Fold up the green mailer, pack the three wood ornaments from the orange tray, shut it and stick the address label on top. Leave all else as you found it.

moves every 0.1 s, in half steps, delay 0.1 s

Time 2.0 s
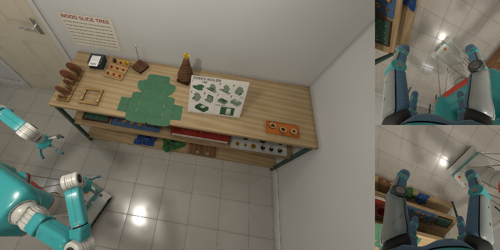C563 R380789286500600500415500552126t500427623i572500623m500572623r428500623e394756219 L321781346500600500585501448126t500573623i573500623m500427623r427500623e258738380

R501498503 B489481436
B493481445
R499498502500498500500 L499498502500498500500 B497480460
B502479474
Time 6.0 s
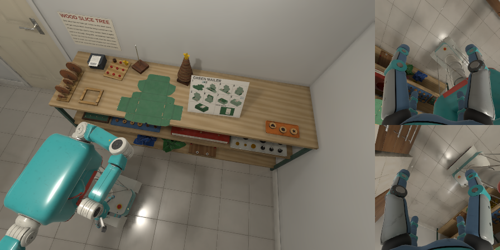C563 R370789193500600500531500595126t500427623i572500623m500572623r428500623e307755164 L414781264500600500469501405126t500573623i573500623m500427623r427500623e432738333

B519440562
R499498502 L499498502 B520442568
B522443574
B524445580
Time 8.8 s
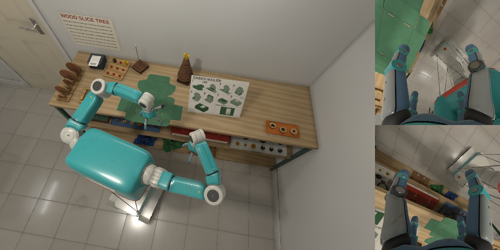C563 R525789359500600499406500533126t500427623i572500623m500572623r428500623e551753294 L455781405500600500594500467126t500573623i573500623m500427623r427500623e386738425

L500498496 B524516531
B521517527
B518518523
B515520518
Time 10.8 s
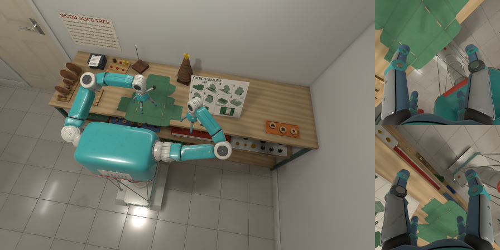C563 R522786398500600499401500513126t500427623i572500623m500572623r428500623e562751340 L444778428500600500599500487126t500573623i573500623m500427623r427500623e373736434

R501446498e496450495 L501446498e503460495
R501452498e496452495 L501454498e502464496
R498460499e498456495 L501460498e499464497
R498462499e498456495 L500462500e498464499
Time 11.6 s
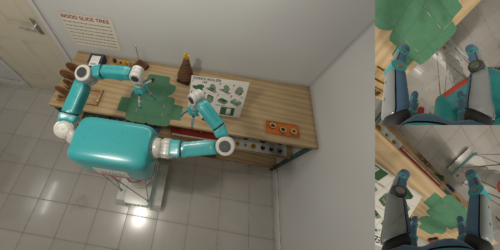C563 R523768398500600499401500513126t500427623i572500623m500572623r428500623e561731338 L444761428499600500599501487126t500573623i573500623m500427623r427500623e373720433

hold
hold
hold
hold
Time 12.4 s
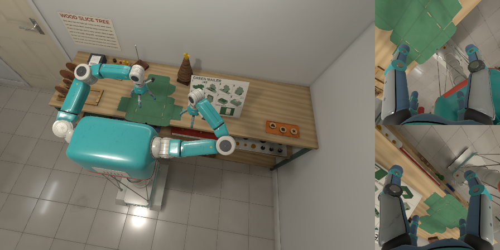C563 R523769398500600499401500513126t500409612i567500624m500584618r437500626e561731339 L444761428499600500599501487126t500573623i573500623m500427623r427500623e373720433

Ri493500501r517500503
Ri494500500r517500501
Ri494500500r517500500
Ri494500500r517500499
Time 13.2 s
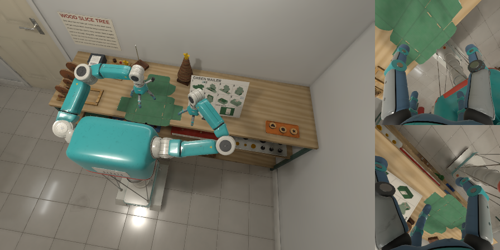C563 R523769398500600499401500513126t500402606i552500625m500588615r477500625e561731339 L444761428499600500599501487126t500573623i573500623m500427623r427500623e373720433

Ri496500499r515500494
Ri496500499r515500493
Ri497500499r514500493
R499496497r512500493
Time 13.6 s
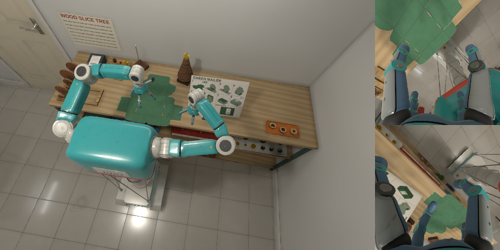C563 R523769398500600499401500513126t500402606i547500624m500588615r495500618e561731339 L444761428499600500599501487126t500573623i573500623m500427623r427500623e373720433

Rr511500494
Rr509500495
hold
Rr503500498
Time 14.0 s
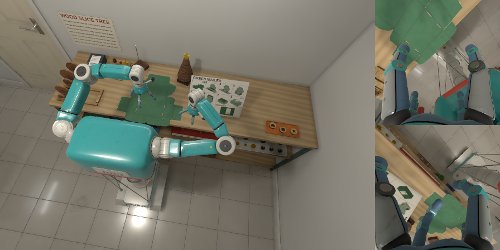C563 R523768397500600499401500513126t500402606i546500623m500588615r506500612e561731339 L444761428499600500599501487126t500573623i573500623m500427623r427500623e373720433

L494522511500510500500
L485566533500526500500
L478598550500538500500
L476608553501542498500
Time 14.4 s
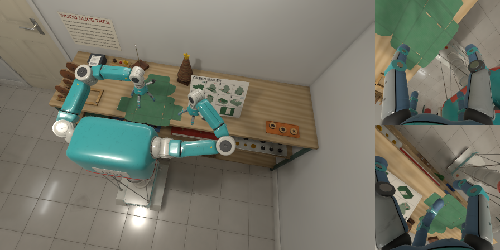C563 R522768397500600499401500513126t500402606i546500623m500588615r507500611e561731339 L441774435499600500595501470126t500573623i573500623m500427623r427500623e370728437

L476606550501542498500
L476606549500544500500
L477606551500542500500
L476608553501542498500
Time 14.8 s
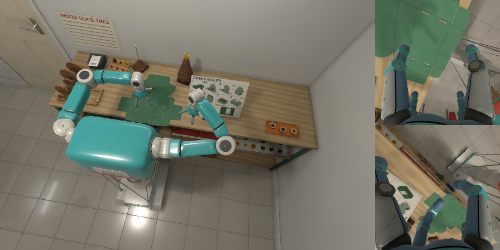C563 R522768397500600499401500513126t500402606i546500623m500588615r507500611e561731339 L436798446500600500581500441126t500573623i573500623m500427623r427500623e364743441

L478602550501540498500
L482596543500536500500
L491594534500528500500
L500588525501516498500
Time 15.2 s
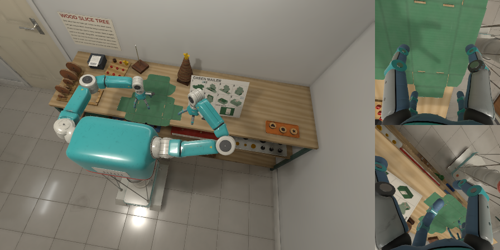C563 R522768397500600499401500513126t500402606i546500623m500588615r507500611e561731339 L432820456500600500563500422126t500573623i573500623m500427623r427500623e362756442

L507584517501508498500
L510578512
L511558506
L505526503
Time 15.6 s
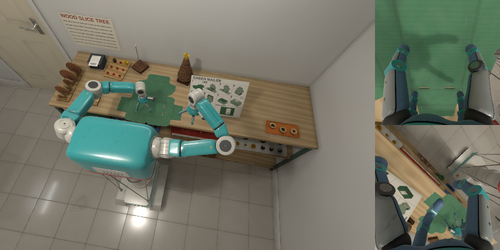C563 R523769397500600499401500513126t500402606i546500623m500588615r507500611e561731339 L434837459500600500560500420126t500573623i573500623m500427623r427500623e366766439

hold
hold
L499496497
R498498499
R492500498500498504500
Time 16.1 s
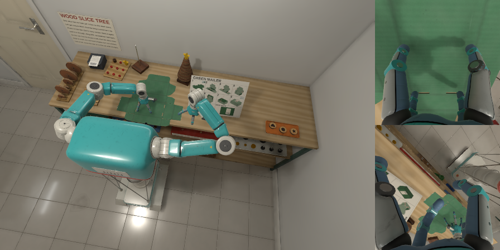C563 R522769398500600499401500513126t500402606i546500623m500588615r507500611e561730339 L434838459500600500560500420126t500573623i573500623m500427623r427500623e366766439

R480506499500496513500
R467512498498496521500
R455514499497494530500
R439512499497494539500e504514502
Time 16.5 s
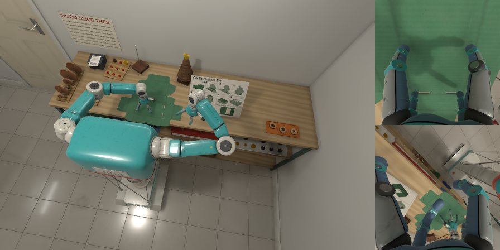C563 R517771397488599498401488511126t500402606i546500623m500588615r507500611e562734339 L434838459500600500560500420126t500573623i573500623m500427623r427500623e366766439

R428512500495494547500
R418506502495496556500e506522506
R410494504496500563500e510536507
R409482506495504570500e508536506
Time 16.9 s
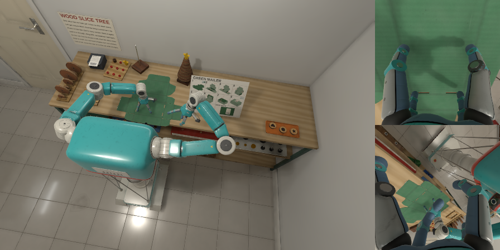C563 R497772398447584493416447509126t500402606i546500623m500588615r507500611e563738340 L434838459500600500560500420126t500573623i573500623m500427623r427500623e366766439

R409468513492510575500e507538508
R415456523488518578500e508538506
R428448537486528578500e506546510
R446444551481536578500e505548507
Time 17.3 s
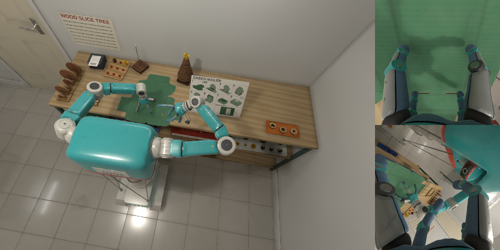C563 R477762403409541498460412524126t500402606i546500623m500588615r507500611e564746342 L434838459500600500560500420126t500573623i573500623m500427623r427500623e366766439

R465450565474544575500e502548508
R486464578466550568500e502546508
R503486588458554562500e501544507
R515516592451554553500e499548511
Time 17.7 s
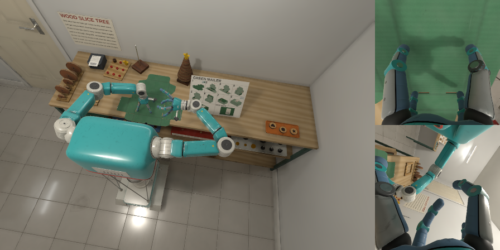C563 R473754420405495529520416550126t500402606i546500623m500588615r507500611e565756344 L434838459500600500560500420126t500573623i573500623m500427623r427500623e366767439

R523546589444554542500e496550512
R523580576434550531500e495548509
R519610558427544522500e494548508
R506628535425536514500e493546510
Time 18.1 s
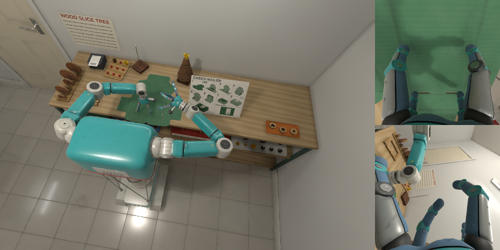C563 R477767437422493562556450566126t500402606i546500623m500588615r507500611e563767347 L434838459500600500560500420126t500573623i573500623m500427623r427500623e366766439

R494642508424524507500e492542511
R480642478426514499500e492538511
R466634453429502494500e491536513
R456616434434492492500e490534515
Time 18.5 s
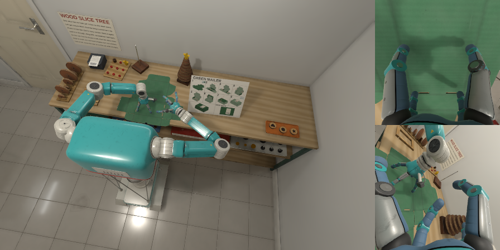C563 R475799436432529567568491573126t500402606i546500623m500588615r507500611e561776349 L434838459500600500560500420126t500573623i573500623m500427623r427500623e366767439

R452598420440484493500e491528513
R453580414447478492500e490526515
R456558416455476494500e490522515
R462542419462476495500e491518513
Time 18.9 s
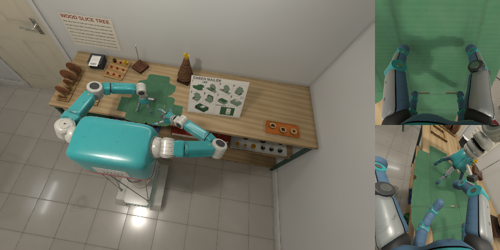C563 R465820419427556539558520579126t500402606i546500623m500588615r507500611e559782352 L434838459500600500560500420126t500573623i573500623m500427623r427500623e366766439

R469530429471478496500e492514511
R476520442477482497500e493514510
R484512458482486500500
R491504475491492500500
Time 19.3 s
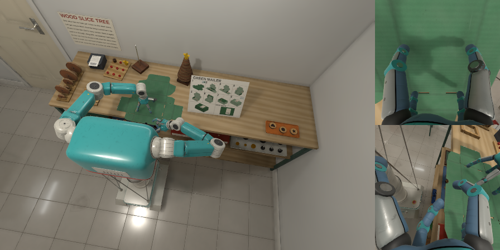C563 R458826404425564515547536581126t500402606i546500623m500588615r507500611e558784354 L434838459500600500560500420126t500573623i573500623m500427623r427500623e366766439

R497500489496496500500
hold
hold
hold
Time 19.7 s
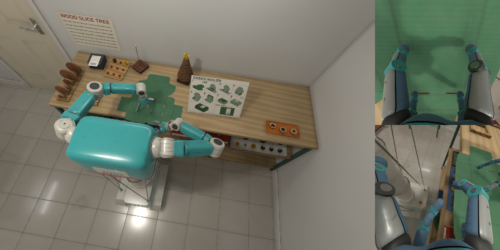C563 R458827401424564511544539581126t500402606i546500623m500588615r507500611e558784354 L434838459500600500560500420126t500573623i573500623m500427623r427500623e366766439

hold
R479526489
R460556481
R455568483
R460564490503500499500
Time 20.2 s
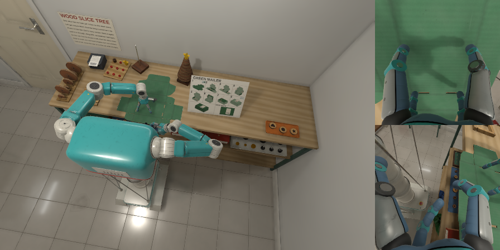C563 R452835399424564511544539581126t500402606i546500623m500588615r507500611e553795354 L434838459500600500560500420126t500573623i573500623m500427623r427500623e366766439

R464566499m500497502
R467570507m500491507
R478556511m500486511
R487528511m500490508 Lr505500502
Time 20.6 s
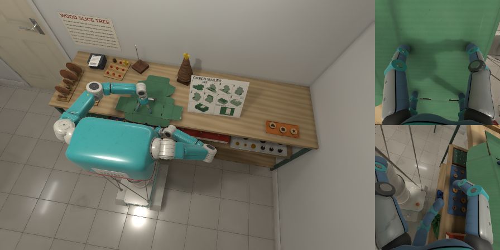C563 R446846399427566516548533581126t500402606i546500623m500592612r507500611e546805352 L434837459500600500560500420126t500573623i573500623m500427623r425500622e367766439

R495502504m500497502 Lr502500501
hold
hold
hold
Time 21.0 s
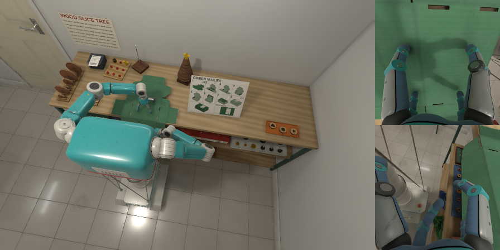C563 R445848399425565513545537581126t500402606i546500623m500583618r507500611e546804354 L434838459500600500560500420126t500573623i573500623m500427623r427500623e366766439

hold
R500490491
R497482480
R497480476
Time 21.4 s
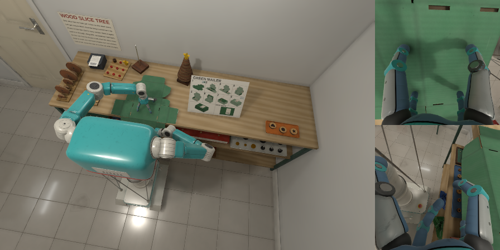C563 R445847398424564512545537581126t500402606i546500623m500583618r507500611e546804352 L434838459500600500560500420126t500573623i573500623m500427623r428500623e366766439

R496482473
R497486471
R501492469
R502498467m500501499
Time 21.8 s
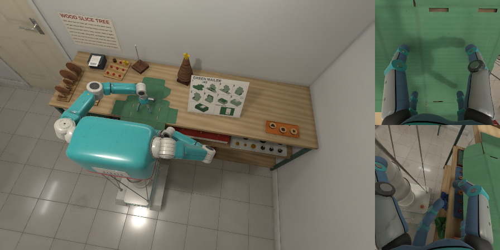C563 R444844392424564512545537581126t500402606i546500623m500584617r507500611e547804348 L434838459500600500560500420126t500573623i573500623m500427623r428500623e366766439

R501500469
R500498479
hold
hold
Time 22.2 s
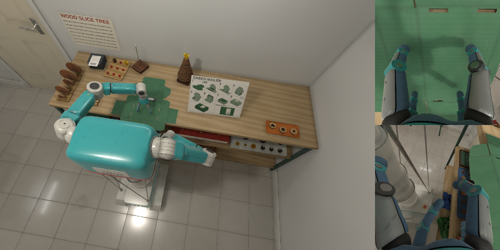C563 R444844387424564512545538581126t500402606i546500623m500585616r507500611e547804345 L434838459500600500560500420126t500573623i573500623m500427623r428500623e366766439

R500498500
R497500501 L497496496
R486510506 L479496484
R471520512 L460498472
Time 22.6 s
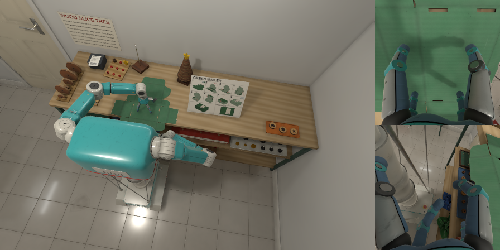C563 R443845388424564512545538581126t500402606i546500623m500585616r507500611e546805345 L432838458500600500560500420126t500573623i573500623m500427623r428500623e364766440

R460524515 L453500466
R463526514 L458502469499500502500
R475528516 L475514480
R486526518500498500500 L490524493
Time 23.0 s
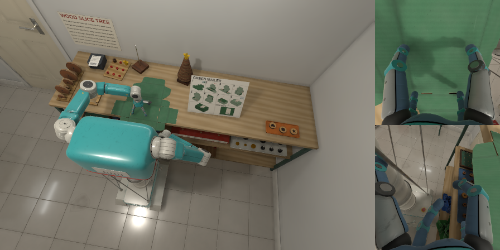C563 R436851391424564512545538581126t500402606i546500623m500585616r507500611e539812349 L424840452500600500560500420126t500573623i573500623m500427623r428500623e355766441

R494516511 L499516497
L501504498
hold
hold
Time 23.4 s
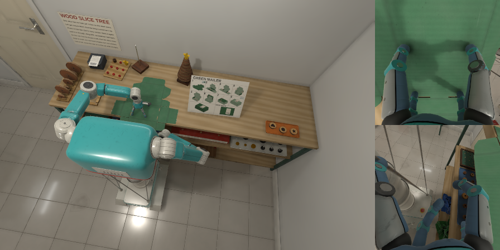C563 R435854393424564511544538582126t500402606i546500623m500585616r507500611e538813350 L424842452500600500560500420126t500573623i573500623m500427623r427500623e355768441

hold
hold
hold
L499496497
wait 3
L500500500
L500506500
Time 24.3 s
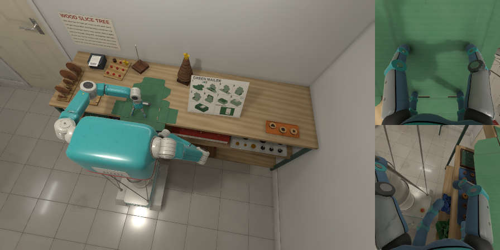C563 R435854393424564511544538581126t500402606i546500623m500585616r507500611e538813350 L424842452500600500560500420126t500573623i573500623m500427623r427500623e355767441

L500510500
L498514499
L498516499
L498516499m500502501
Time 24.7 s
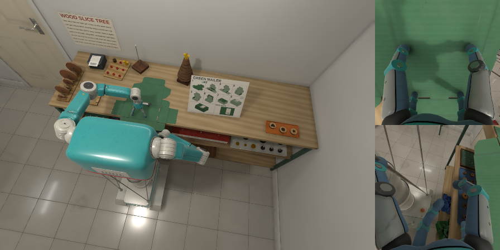C563 R435853393424564511544538582126t500402606i546500623m500585616r507500611e538813350 L424842452499600500560501420126t500573623i573500623m500426623r426500623e356768441

L498518499
hold
Lm500503501
hold
Lr503500501
R501492512
R502482530500502500500 Lm500504502
R505468534 Lt500499500
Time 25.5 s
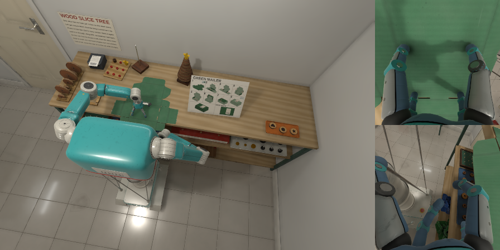C563 R435852396424564512544537581126t500402606i546500623m500585616r507500611e538813352 L424843452500600500560501420126t500573623i573500623m500426622r426500622e356768441

R503452520
R500440513 Lt500498501r504500502
R498434512 L497518496m500505502
R501436512 Li499500501r504500502
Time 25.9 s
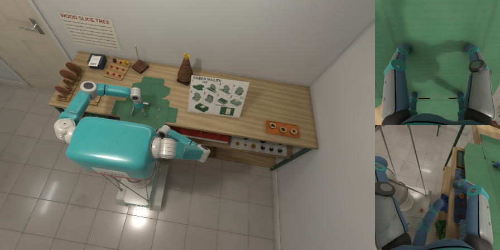C563 R436842397424564512546539580126t500402606i546500623m500582619r507500611e539811355 L424842453499600500561500421126t500573623i574500623m500425622r426500623e356768441

R504438514 Li498500501r504500502
R509444521 Lm500506503
R515448528e518468539 Lm500507503
R519456537 Li497500501r504500502
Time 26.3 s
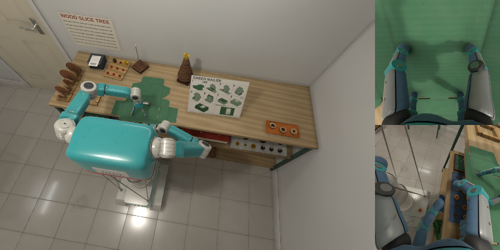C563 R438830401424564512545538581126t500402606i546500623m500582618r507500611e542806362 L424842453499600500561501421126t500572623i574500623m500425623r427500623e356768441

R520462547
R518474551 Lm500508503r505500502
R517486550
R513494536 Li497500501r505500501
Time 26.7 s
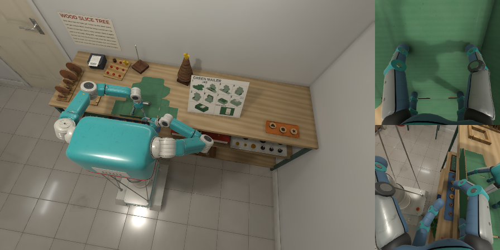C563 R441825410424564511544539581126t500402606i546500623m500577621r507500611e544801368 L424842453499600500561501421126t500572623i574500623m500426623r427500623e356768441

R510498512 Lt500499501i496500502m500509503
R516504483
R528514451
R543524444 Lt500499500
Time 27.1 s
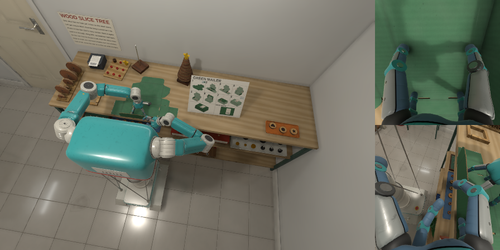C563 R445827405424564511544538581126t500402606i546500623m500581619r507500611e547799363 L424842453500600500561500421126t500573624i574500623m500426623r427500623e356768441

R556532458 L499518493500504500500m500510503r505500502
R559530475499500502500 Li495500502
R550518490496500503500
R538496509492498507500 Lm500510504r506500503
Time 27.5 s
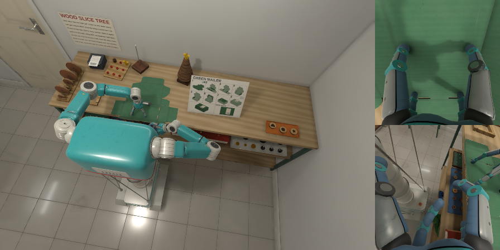C563 R457832400423563510544540580126t500402606i546500623m500585617r507500611e554792351 L424842453500600501561501420126t500573623i573500623m500426622r427500622e356768441

R523474530487498511500
R509462543490500510500
R495462547494500506500 Li495500501m500511503
R481466549 Lm500511503
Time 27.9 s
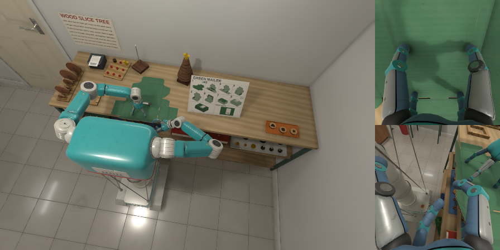C563 R458826408419559506541548578126t500402606i546500623m500584617r507500611e555789357 L424842453499600501561501420126t500573623i573500623m500427623r427500623e356768441

R468472544 Lm500511503
R453476538501496503500 L496518491t500499500i495500502m500511504
R436480536503490504500 L488518489
R445488539504484505500 L478518486r507500502
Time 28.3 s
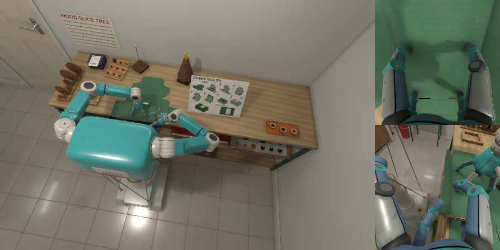C563 R448821417418558503537548580126t500402606i546500623m500585616r507500611e549793370 L424842452499600500560501420126t500572623i573500623m500427623r428500623e356768441

R474498541505480507500 L466518482m500510504
R511506544506478510500 L457518482
R545514547505478512500 L451518481t500499501r505500502
R563520552505478512500 L443518479
